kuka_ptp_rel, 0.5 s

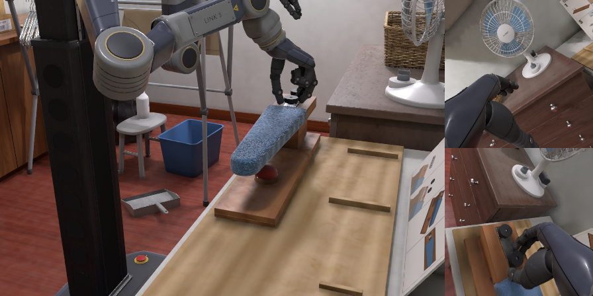R joints 37 54 -86 104 42 -67 21, 461 -22 145, 0 -1 -100, 75 67 -1, 32, tips 14 23 124, 24 70 125, 6 70 126, -10 41 60, -22 41 53. L joints 34 3 35 137 52 -103 -40, 323 357 243, 34 0 -94, -94 0 -34, 96, tips 15 12 123, 21 -106 124, 4 -106 125, -13 -107 122, -28 -104 102. Torso joints 640. Base. Camera 704 -1077 477, -33 86 -39, 93 35 -1

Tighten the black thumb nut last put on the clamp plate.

R: PTP_REL {A1 -6.63, A2 8.53, A3 4.72, A4 -21.24, A5 44.94, A6 -5.03, A7 -69.54}
R: SET_ring({ring_x 0.1, ring_y -0.2, ring_z 2.4})
R: SET_little({little_x 0.5, little_y -1.3, little_z 3.5})
